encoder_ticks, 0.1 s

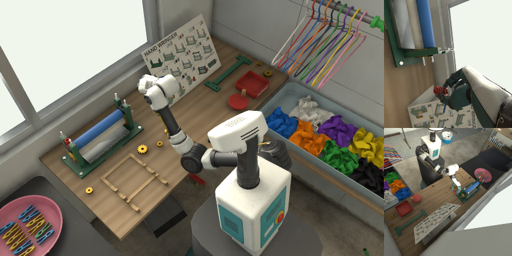R joints 65 -19 92 -26 -93 -45, 672 -169 195, 33 -52 -79, 88 48 5, 22, tips 21 31 125, 22 62 126, 4 74 125, -13 75 122, -27 77 109. Torso joints 194. Base. Camera -160 497 1255, 42 -46 -78, -75 -67 0
2788,1832,3089,1750,993,1533,22,21,31,125,22,62,126,4,74,125,-13,75,122,-27,77,109,194,0,0,2048

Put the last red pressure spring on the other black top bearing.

2822,1852,3061,1890,1012,1440,7,22,38,123,22,55,124,4,74,125,-13,75,122,-27,78,109,194,0,0,2048
